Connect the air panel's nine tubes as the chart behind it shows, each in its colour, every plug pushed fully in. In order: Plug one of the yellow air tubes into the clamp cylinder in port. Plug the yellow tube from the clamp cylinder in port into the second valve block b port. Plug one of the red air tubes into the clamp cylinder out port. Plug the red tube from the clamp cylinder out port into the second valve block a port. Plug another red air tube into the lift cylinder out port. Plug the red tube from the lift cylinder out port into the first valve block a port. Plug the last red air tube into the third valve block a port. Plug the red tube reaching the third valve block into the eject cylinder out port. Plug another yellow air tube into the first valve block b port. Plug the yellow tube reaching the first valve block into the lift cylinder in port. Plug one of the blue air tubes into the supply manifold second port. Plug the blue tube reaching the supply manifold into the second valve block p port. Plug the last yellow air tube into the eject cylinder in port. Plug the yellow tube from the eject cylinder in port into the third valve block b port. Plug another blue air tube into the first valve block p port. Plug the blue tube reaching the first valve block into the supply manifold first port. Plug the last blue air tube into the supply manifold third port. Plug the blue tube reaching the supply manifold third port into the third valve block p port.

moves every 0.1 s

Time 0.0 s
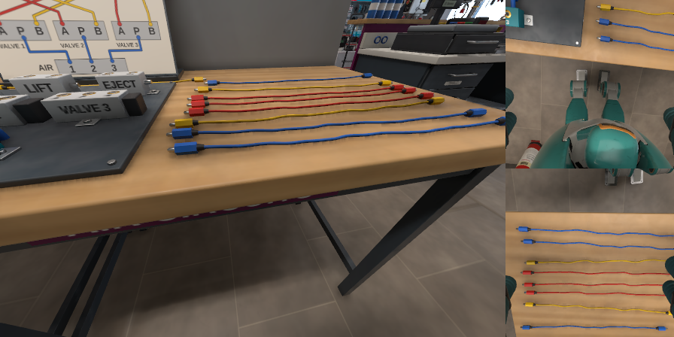C539 R555455307500600500404500473126t500425646i512574647m488574647e614406263 L478457278499600500597501526126t500575645i512426647m488426647e406413265 E485539

hold
R500496499e498492494 L500496499e501502503
R501486498501500500500e492475482 L500487498501500500500e503502507
R500476497502500501500e486459472 L501478498502500501500e505496505
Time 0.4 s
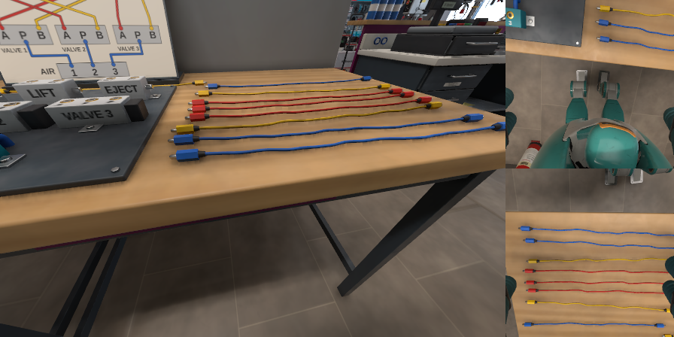C539 R555454306500600501404500473126t500425646i512574647m488574647e613405259 L478456277499600501597501526126t500575645i512426647m488426647e407417266 E485539

R500472497502500501500e482453470 L501473497e506491501
R501474498501500500500e479454474 L500474498501500500500e506490497
R501480501e483463485 L499480501500500500500e504492494
R499489504499500499500e489473497 L499489503498500500500e503495492
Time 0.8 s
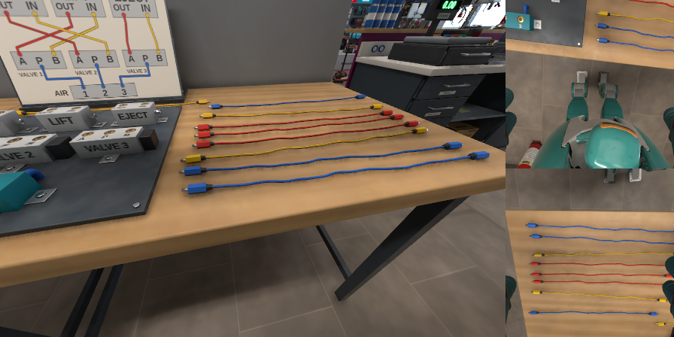C539 R556457305499600502404500473126t500425646i512574647m488574647e606399247 L479459276499600502597501526126t500575645i512426647m488426647e410426264 E485539

R499501505498500499500e493487506 L499500505497500499500e502505498
R499505504498500500500 L499504504e501509503
hold
hold
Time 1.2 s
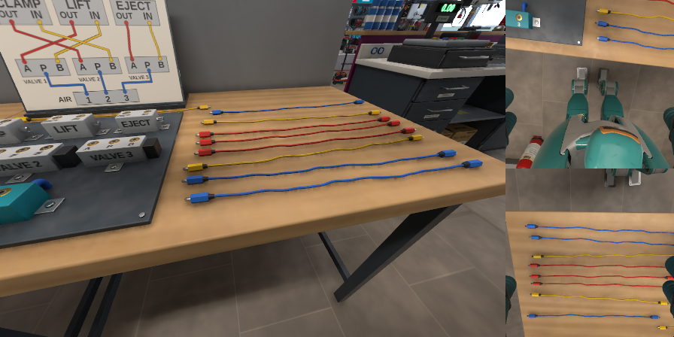C539 R555461306500600499404500473126t500425646i512574647m488574647e604398249 L479463277500600500597501526126t500575645i512426647m488426647e410431263 E485539

R501498498
E501500
L500500500 E515495
E542485
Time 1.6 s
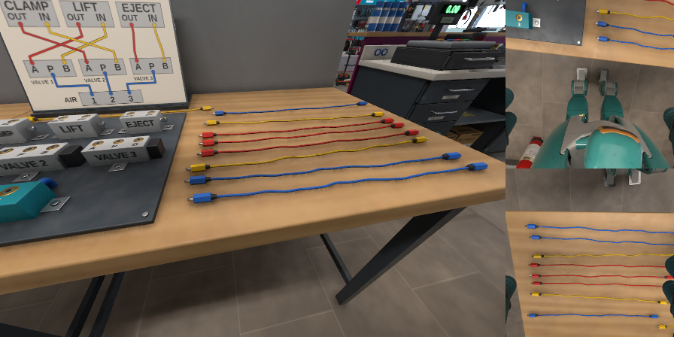C538 R558461304500600499403500476126t500425646i512574647m488574647e604399246 L480463277500600500597500523126t500575645i512426647m488426647e411431266 E487538

E576472
E607461
E627454
E632453
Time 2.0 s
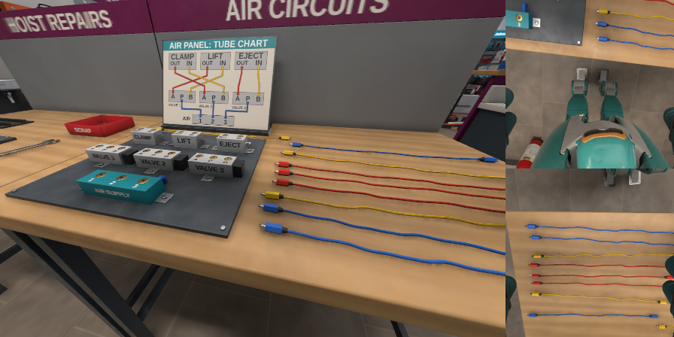C529 R583464271500600500402500522126t500425646i512574647m488574647e600402198 L502466281500600500597500477126t500575645i512426647m488426647e435434301 E513529

E622456
E597465
E562478
hold
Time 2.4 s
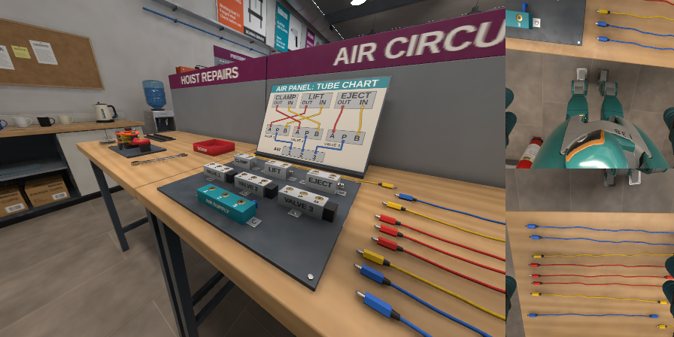C521 R592466235499600500419500558126t500425646i512574647m488574647e579404162 L522468276500600500581500441126t500575645i512426647m488426647e468437321 E536521

hold
hold
hold
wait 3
E488501
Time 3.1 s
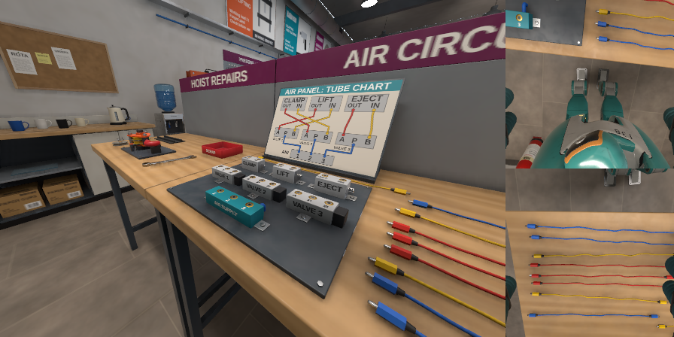C520 R593467233499600500420500560126t500425646i512574647m488574647e577405160 L523468276500600501579500439126t500575645i512426647m488426647e470437322 E537520

E463503
E430506
E397509
E373512
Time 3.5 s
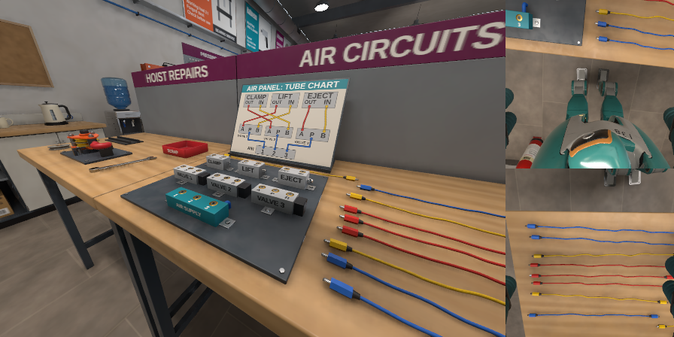C521 R589466255500600500408500539126t500425646i512574647m488574647e592404180 L511468280500600500592500460126t500575645i512426647m488426647e449437311 E523521

E359513
E359513
E371512
E395509
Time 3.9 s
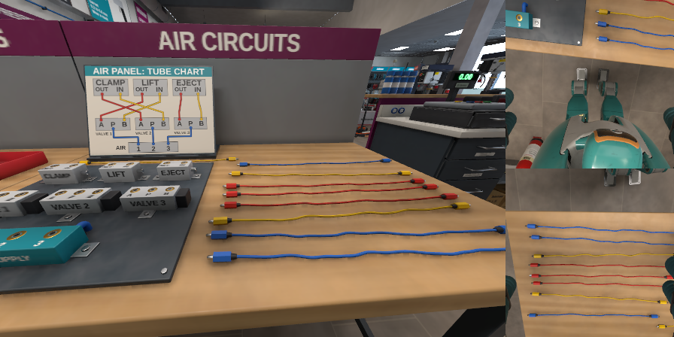C525 R560465300500600499402500479126t500425646i512574647m488574647e605403241 L482467276500600500598500520126t500575645i512426647m488426647e412436267 E488525

E429506
hold
hold
hold
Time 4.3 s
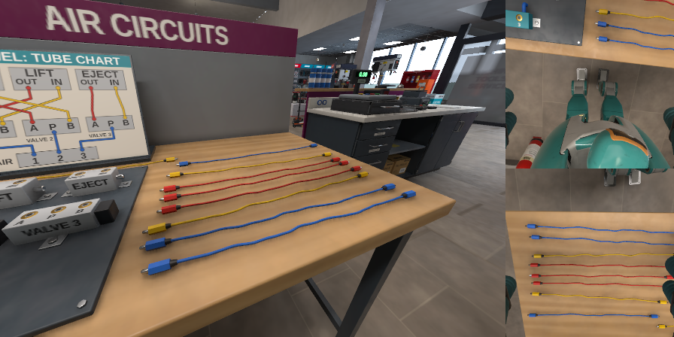C526 R542465312500600499410500456126t500425646i512574647m488574647e599403265 L471466270499600500590500543126t500575645i512426647m488426647e406435245 E474526

hold
hold
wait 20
Rt500508500i500492500m500492500 L494504506500495501500t500492500i500509500m500509500e497496495
Rt500512500i500488500m500488500 L487508512500490501500t500488500i500512500m500512500e493491488
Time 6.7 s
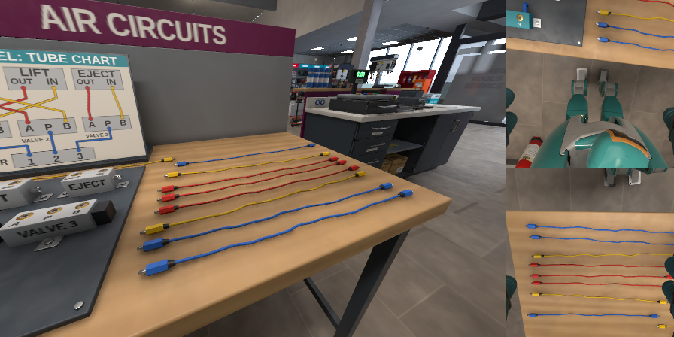C526 R541465312500600499410500456126t500427646i512571647m488571647e599403266 L470467271499600500589501546126t500573646i512429647m488429647e406434243 E474526

Rt500511500i500489500m500489500 L478513520500484501500t500489500i500511500m500511500e490487482
Rt500508499i500490499m500490499 L472517526500479502500t500491500i500511500m500511500e491487482
Rt500507500i500489500m500489500 L468519530500476502500t500493500i500511500m500511500e492495488
Rt500506500i500489500m500489500 L467520530501475502500t500494500i500511500m500511500
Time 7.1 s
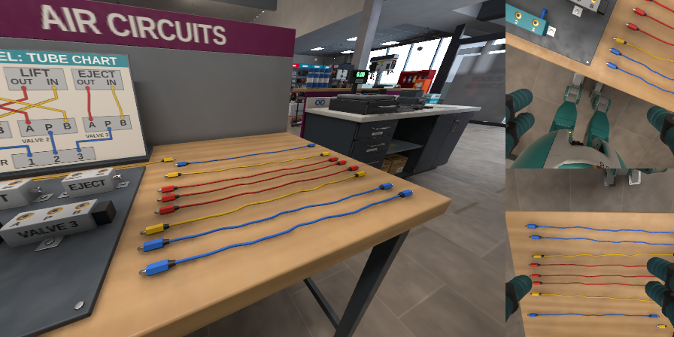C526 R541465312500600499410500456101t500439646i512558647m488558647e599403266 L460473280497600499575503566101t500560646i512442647m488442647e402430237 E474526

Rt500506500i500488500m500488500 L467521530501475502500t500494500i500511500m500511500
Rt500507500i500489496m500489496 L467520531501475502500t500494499i500511496m500511496
Rt500508499i500489491m500489491 L467520531500475502500t500493500i500511492m500511492
Rt500508500i500487485m500487485 L467521530500476503500t500492500i500513485m500513485
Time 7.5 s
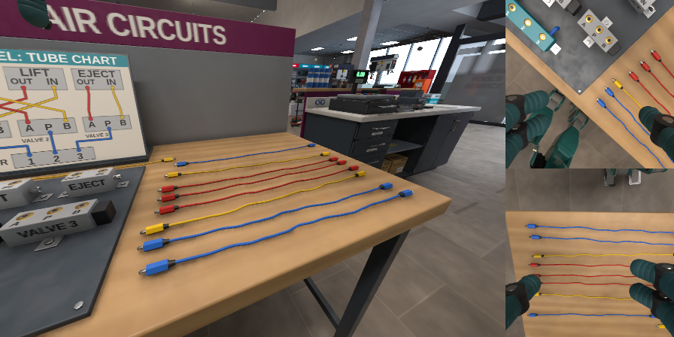C526 R541465312500600499410500456078t500447646i512543645m488543645e599403266 L446482293495600498544504589078t500553646i512457645m488457645e401435238 E474526

Rt500509497i500488488m500488488 L467521531501476503500t500491496i500512487m500512487
Rt500509493i500489493m500489493 L467520531501475502500t500491493i500511492m500511492
Rt500509489i500490497m500490497 L467519530501475502500t500491490i500510498m500510498
Rt500512487i500489499m500489499 L470519528500478502500t500488487i500511499m500511499
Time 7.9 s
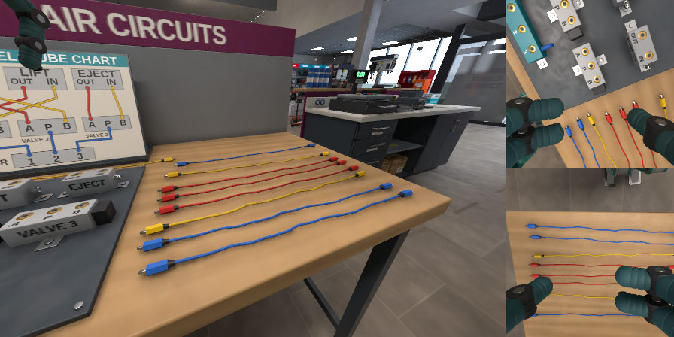C526 R541465312500600500410500456051t500459641i512528631m488528631e599403266 L431491306493600495508505600052t500541641i512472631m488472631e402441243 E474526

Rt500511491i500495500m500495500 L476515522500483502500t500489491i500505500m500505500
Rt500508495i500495500m500495500 L484510515501488502500t500492495i500505500m500505500
Rt500506499 L492505507501494501500t500494498
Rt500505500 Lt500495500
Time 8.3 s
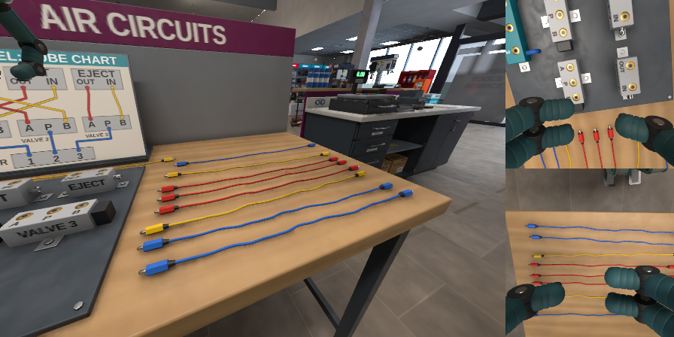C526 R541465312500600499410500456030t500472629i512519631m488519631e599403266 L421497315491599494484505599031t500528630i512480631m488480631e405444247 E474526

Rt500508500 Lt500493500
Rt500506498i500497499m500497499 Lt500496499i500501499m500501499
Rt500504500i500500501m500500501 Lt500497500i500501500m500501500
R501499501t500503499i500497499m500497499 Lt500497499i500503499m500503499
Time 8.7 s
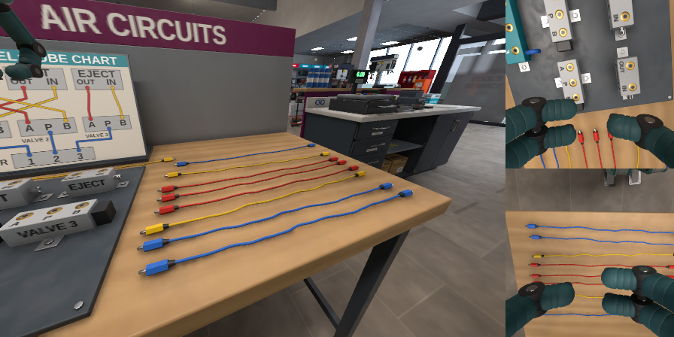C526 R541465312500600499410500456020t500480629i512517630m488517630e599403266 L421497315491599494484505599022t500522629i512482630m488482630e405444247 E474526

R504497504501499501500t500508496i500494497m500494497 Lt500492496i500507497m500507497
R508494509502498503500t500501500i500501500m500501500 Lt500498500i500501500m500501500
R513491513503498505500t500498502e514506498 Li500497501m500497501
R519489517504497506500e518508497 L500500501
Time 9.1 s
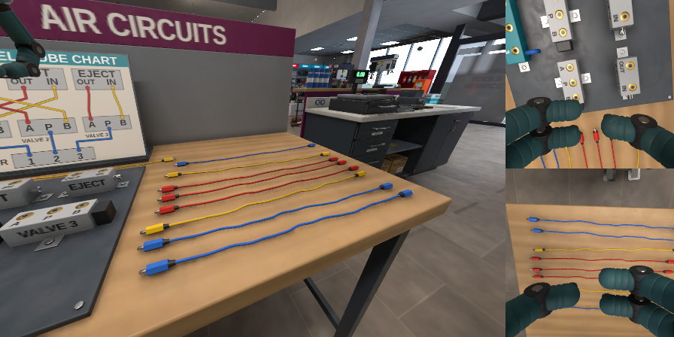C526 R544462316496600502411497454016t500483628i512516630m488516630e603405265 L421497315491599494484505599016t500518628i512485630m488485630e405444247 E474526

R523488521504496507500e521512498
R528489524505495508500e524516500
R532491526506494508500e527520502
R535493528506493509500e528523503
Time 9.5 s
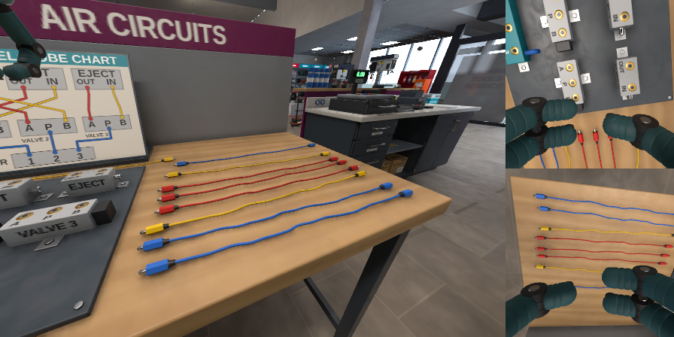C526 R556457327483598509416490447019t500481630i512518630m488518630e614412265 L421497315491599494484505599019t500519629i512482630m488482630e405444247 E474526

R538499530506492509500e527528506
R539505531506491508500e526533509
R537512532506489508500e524536513
R534520533506487508500e520538517
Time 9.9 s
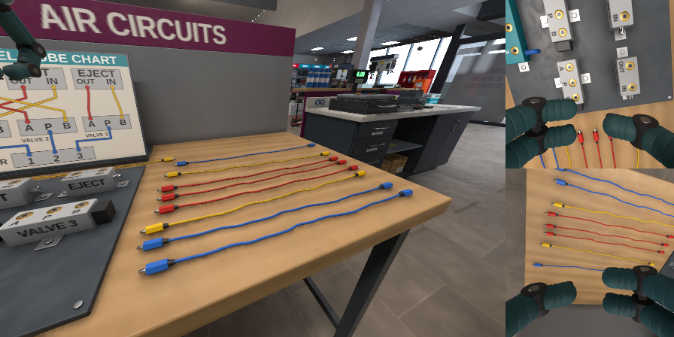C526 R570458339469594513425484436019t500481630i512518630m488518630e625426270 L421497315492599494484505599019t500519629i512482630m488482630e405444247 E474526

R528529533505486506500e514540522
R518537533504484504500e507541527
R508542533505481503500e500539532
R498546532505479502500e493537535
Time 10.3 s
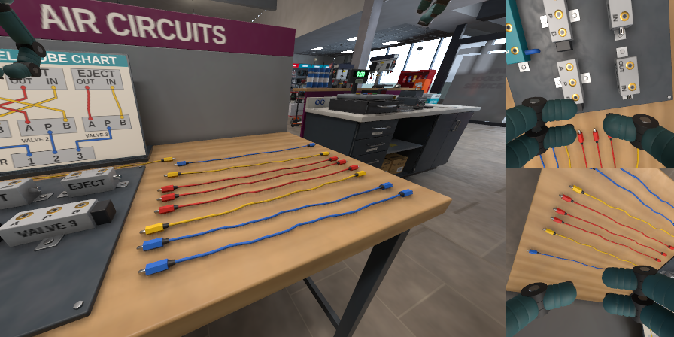C526 R580474355456589510447483417019t500481630i512518630m488518630e629444281 L421497315491599494484505599019t500519629i512482630m488482630e405444247 E474526

R486546531505477500500e485534537
R476546528505475498500e477530538 Le501498500
R467542526505473497500e470524538
R461536523506471495500e464516536
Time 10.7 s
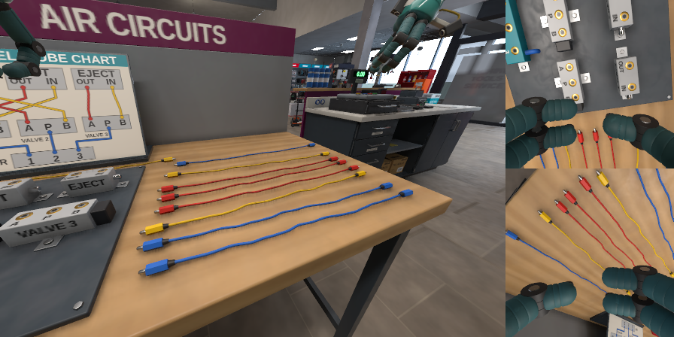C526 R572491366455589501477489403020t500481630i512518630m488518630e619457298 L421497315491599494484505599019t500519629i512482630m488482630e405443246 E474526

R457534519506471493500e459512535
R454525517507470492500e456506531
R455516514508470491500e455499526
R457511511508471490500e454495522
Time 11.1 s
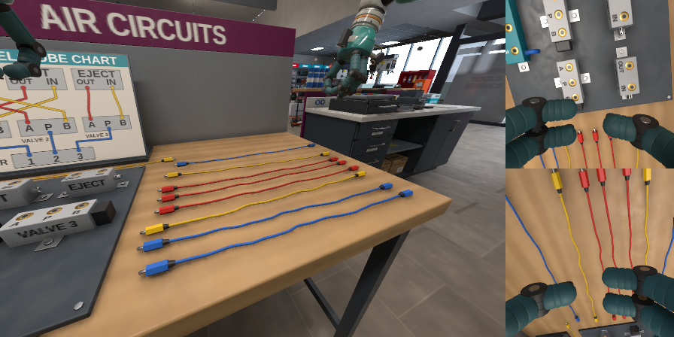C526 R551505374469594490527499404019t500481630i512518630m488518630e600460312 L421497315491599494484505599019t500519629i512482630m488482630e405443247 E474526

R460504511508473489500e454491518
R463499510508475488500e456488514
R467495508508476488500e459487510
R471489507508478489500e463485505
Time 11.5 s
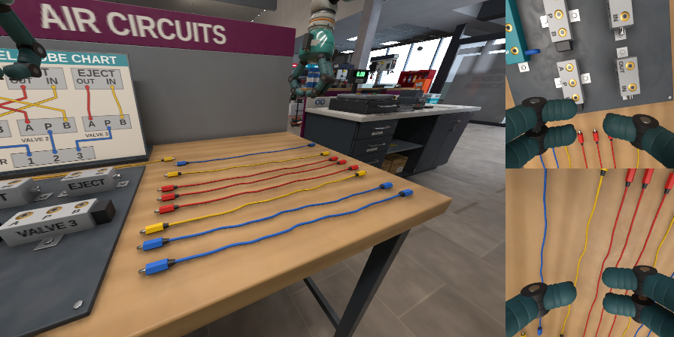C526 R535505379489599493563502422019t500481630i512518630m488518630e580455319 L421497315491599494484505599019t500519629i512482630m488482630e405443247 E474526

R476486506507481490500e466485502
R480488505506485490500e471488501
R483488505506487492500e477489501
R487489504504490493500e481491498 L500500500
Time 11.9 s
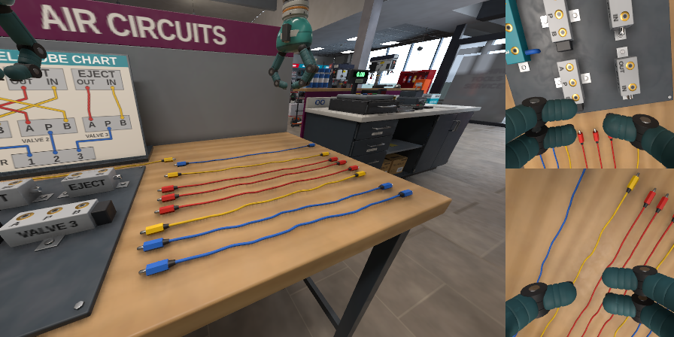C526 R526500381504600502580498440019t500481630i512518630m488518630e567450319 L421497315492599494484505599019t500519629i512482630m488482630e405443247 E474526

R492490503503493495500e486492498
R495495501502496497500
R498498501501498499500
hold
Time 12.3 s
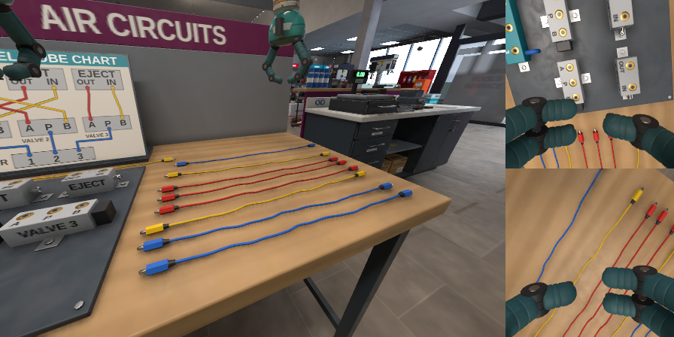C526 R524497382509599506584496446019t500481630i512518630m488518630e563448319 L421497315492599494484505599019t500519629i512482630m488482630e405443247 E474526

R500500500
hold
hold
B503500493
B509498478
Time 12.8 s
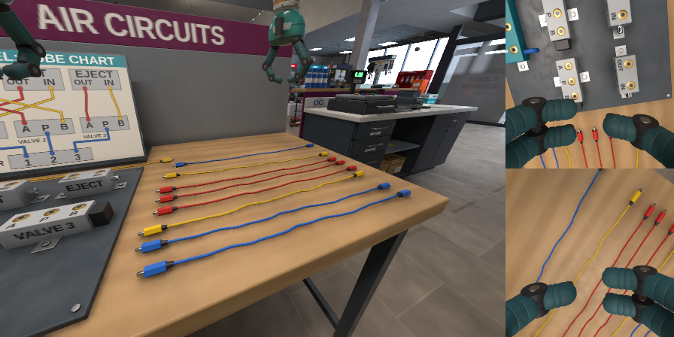C526 R524497382509599506584496446019t500481630i512518630m488518630e563448319 L421497315491599494484505599019t500519629i512482630m488482630e405443247 E474526

B515496460
B520495447
B523495442
B523495444
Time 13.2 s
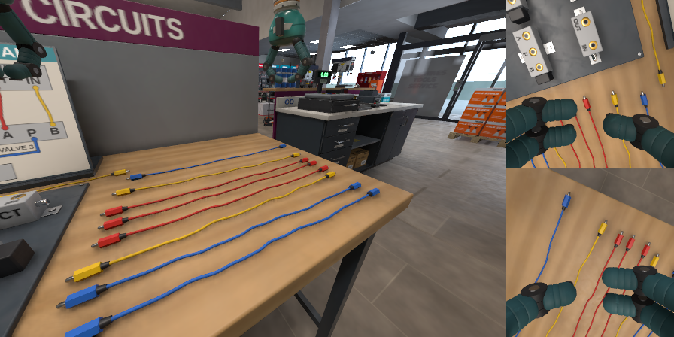C526 R524497382509599506584496446019t500481630i512518630m488518630e561447319 L421497315491599494484505599019t500519629i512482630m488482630e405443243 E474526

B518496454
B511497470
B504499488
hold
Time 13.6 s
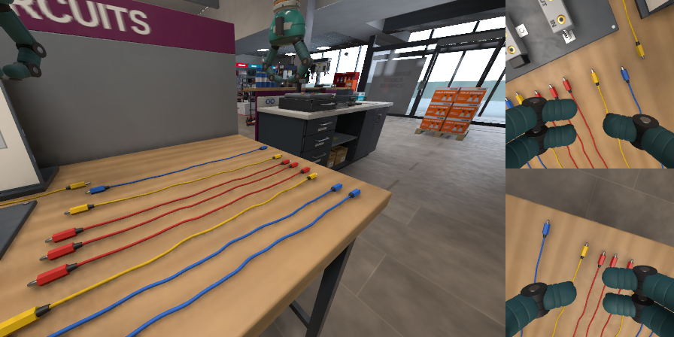C526 R524497382508600506584496446019t500481630i512518630m488518630e563447319 L421497315491599494484505599019t500519629i512482630m488482630e405443247 E474526

hold
hold
hold
hold
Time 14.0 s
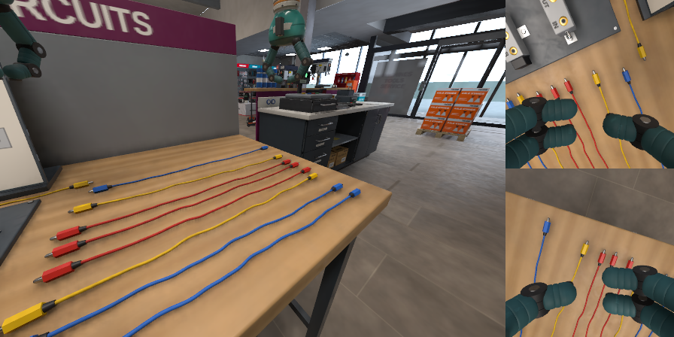C526 R524497382509599506584496446019t500481630i512518630m488518630e563448319 L421497315491599494484505599019t500519629i512482630m488482630e405443246 E474526

hold
hold
hold
hold
R498508500504501498500t500496500i500505500m500505500 L500509501499500503500
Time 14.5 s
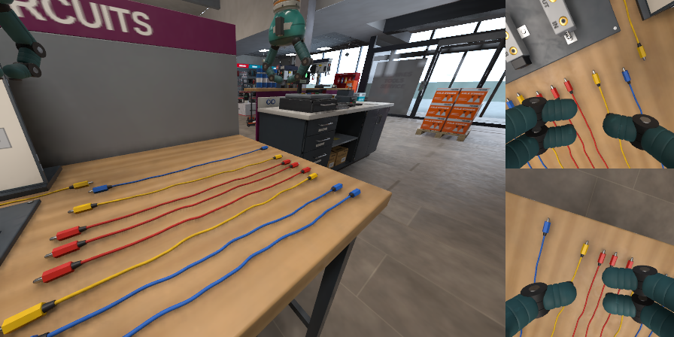C526 R524497382509599506584496446019t500481630i512518630m488518630e563448319 L421497315491599494484505599019t500519629i512482630m488482630e405443247 E474526

R496518500508502496500t500487500i500513500m500513500 L500520502497500507500
R493530501514502494500t500484505i500520510m500520510 L501534503495500512500
R491538502518503492500t500482513i500522516m500522516 L501543504494499516500
R490543501520504491500t500486514 L500548505493499518500
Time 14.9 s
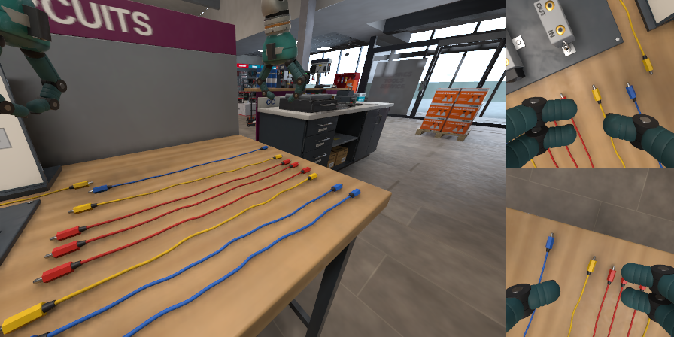C526 R521509383518595524582499443056t500464636i512538640m488538640e567450320 L421510316475596487483509598019t500519629i512482630m488482630e411448253 E474526

R489544500521504491500 L500549505493499518500
R489544501520503492500 L500549504494499517500
R491542501518503492500t500499501 L500548503494500516500
R493538500514502494500 L500543503496500512500
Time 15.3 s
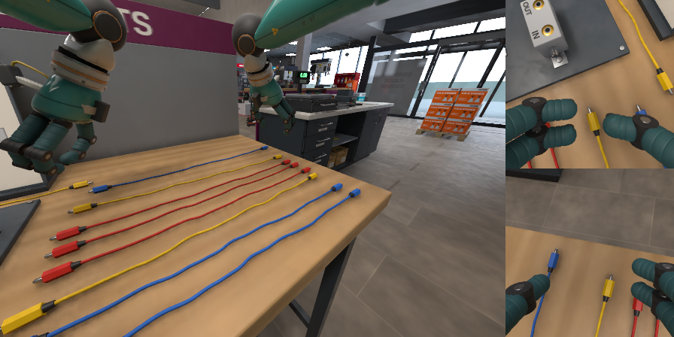C526 R517528384531581549579506439072t500456646i512545646m488545646e562458321 L420531318452585477479514597019t500519629i512482630m488482630e424462263 E474526

R496532500509501497500t500499500 L500536502498500508500
R499522500504501498500 L500525500499500504500
R499514500 L501516500
R500507500500500500500 L500507500
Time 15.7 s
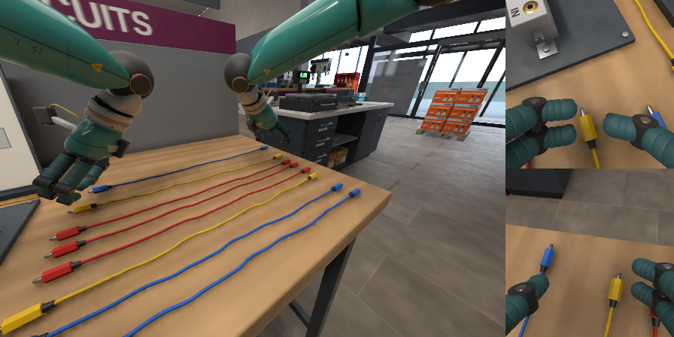C526 R516538384535576555579509439073t500455646i512545646m488545646e558465321 L420543318446580475477514596019t500519629i512482630m488482630e431470265 E474526

hold
hold
hold
R500504500
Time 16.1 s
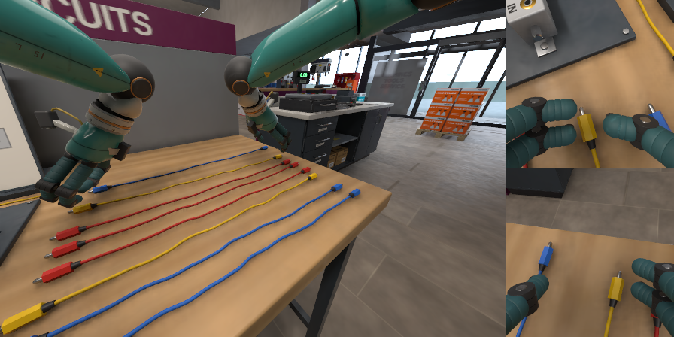C526 R516539384534576555579509439073t500455646i512545646m488545646e558465321 L420544318446580476478514596019t500519629i512482630m488482630e430471265 E474526

R500508499
R500510499
R500511500
R499511500
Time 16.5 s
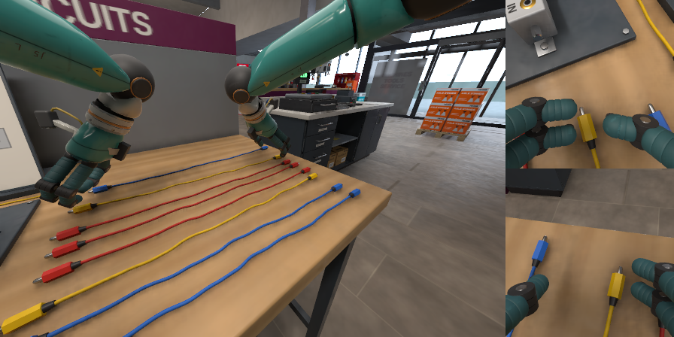C526 R516544383534576555579509439073t500455646i512545646m488545646e557467321 L420544318446580476478514596019t500519629i512482630m488482630e430471265 E474526

R498509501
R496505504
R495502507
R495500508
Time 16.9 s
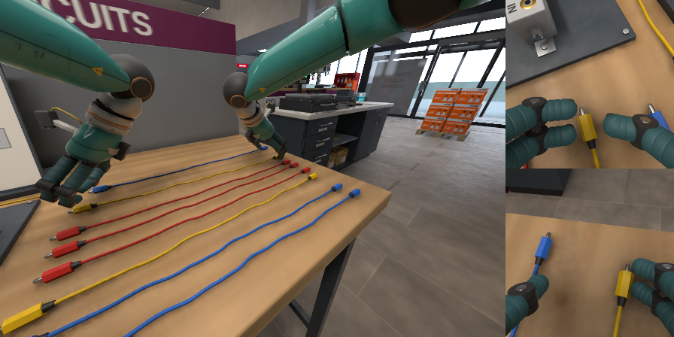C526 R514546386534576555579509439073t500455646i512545646m488545646e555470321 L420544318446580476478514596019t500519629i512482630m488482630e430471265 E474526

R495500508
R495500507
R496499506
R497499504
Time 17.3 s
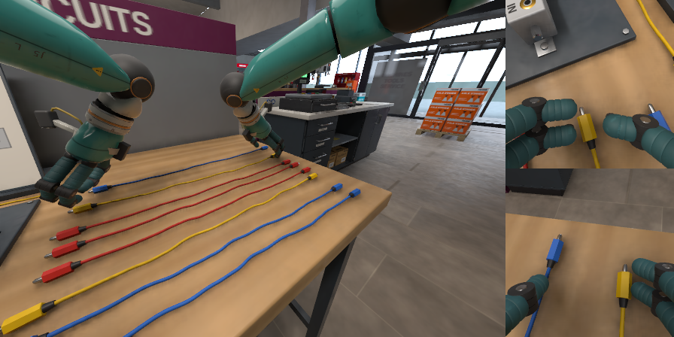C526 R512546388534576555579508439073t500455646i512545646m488545646e551471320 L420544318446580476478514596019t500519629i512482630m488482630e430471265 E474526

hold
R500500500
hold
Rt500503496i500496495m500496495
R501500500499499500500t500508491i500488485m500488485
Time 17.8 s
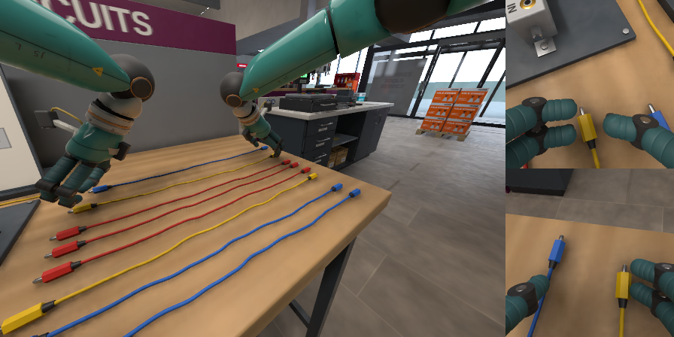C526 R512545389534576555579509439067t500457643i512541644m488541644e551471320 L420544318446580476478514596019t500519629i512482630m488482630e430471265 E474526

R502500499498499499500t500511486i500488485m500488485
R503501499497500498500t500511488i500490490m500489490
R503501499497500498500t500508492i500490496m500490496
R503500498497500498500t500504497i500490499m500489499
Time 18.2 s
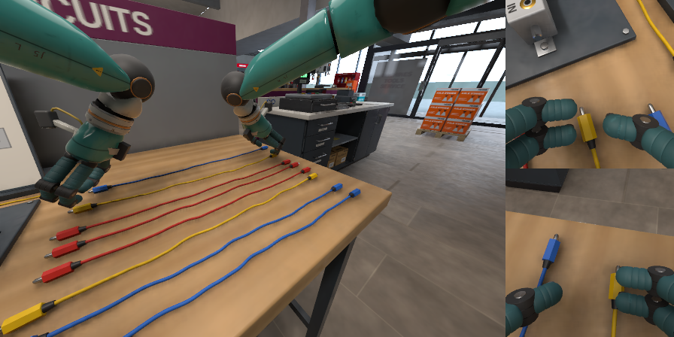C526 R514546388536577552580504439038t500471630i512526631m488526631e551471320 L420544318446580476478514596019t500519629i512482630m488482630e430471265 E474526

R503500498497500498500t500503499m500495500
R503500499497500498500t500505500i500495500m500495500
R503501499496500498500t500508500i500496500m500496500
R503500498496500498500t500505500
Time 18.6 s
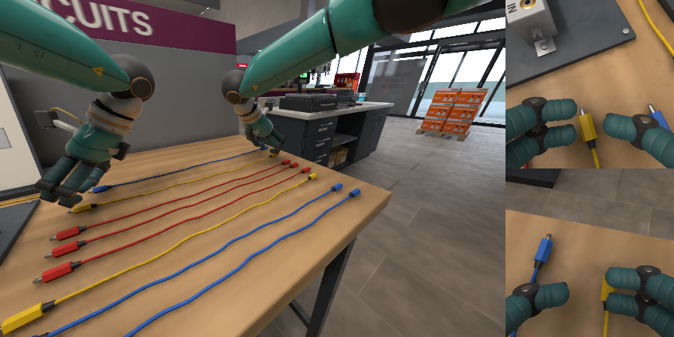C526 R515546388538579549580499439027t500475629i512520630m488520631e550471320 L420544318446580476478514596019t500519629i512482630m488482630e430471265 E474526

R503500498497500498500t500504500
R503500499497500498500t500503500
R503501499497500498500t500500499i500499500m500499500
R503501498497500498500t500504498i500495498m500495498
